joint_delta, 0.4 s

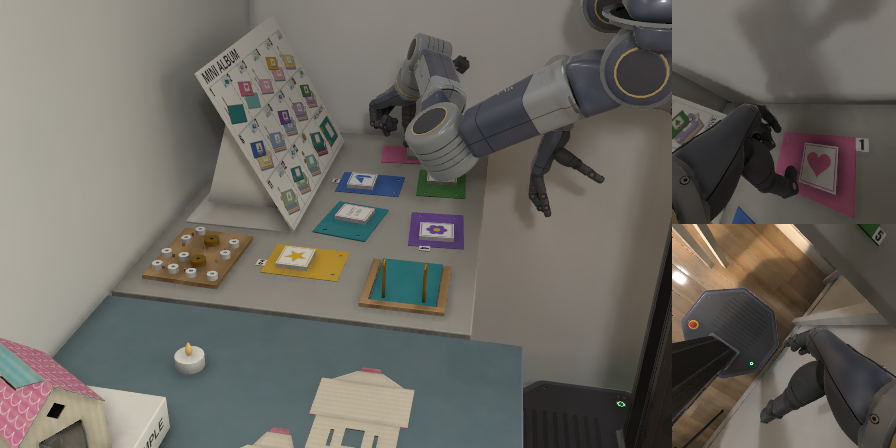R joints 2 -45 -4 142 2 -101 0, 102 -170 761, -65 4 -76, 76 7 -64, 96, tips 15 -12 123, 21 106 124, 4 106 125, -13 107 122, -28 104 102. L joints -14 62 -69 70 37 -66 31, 459 -219 827, 0 1 -100, -67 74 1, 37, tips 15 -11 112, 15 -82 113, 6 -44 74, -10 -40 66, -21 -39 60. Torso joints 509. Base. Camera 273 1249 1401, 19 -87 -46, -98 -21 0

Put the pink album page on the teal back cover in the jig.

R500500500501500499500500 L518511482501567534374501t500500500i499500501m500500501r500500500l500500500 B500500500
